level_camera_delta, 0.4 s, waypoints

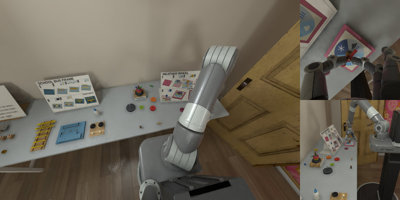R 475 804 489, 0 100 0, 73 0 -68, 12, tips 0 -21 158, 30 100 175, 0 14 161, -30 99 175. Base. Camera 1706, 0 81 58, 100 0 0

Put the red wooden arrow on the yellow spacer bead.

R500504500500500500488t500505497i500500500m500492496r500500500 B500500500
